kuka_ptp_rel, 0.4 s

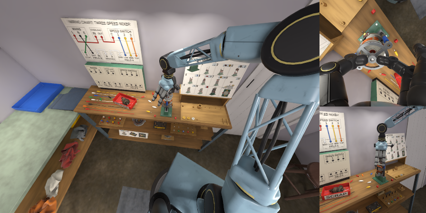R joints -15 33 45 102 -30 57 -87, 507 479 200, 2 -2 -100, -93 36 -2, 18, tips 0 -23 158, 30 102 172, 0 18 161, -30 110 169. Torso joints 531. Camera 14 242 807, 50 31 -81, 53 -85 0

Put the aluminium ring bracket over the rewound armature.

PTP_REL {A1 -0.29, A2 0.50, A3 -0.37, A4 0.31, A5 -0.46, A6 -0.71, A7 0.38}
GRIP(2.7)
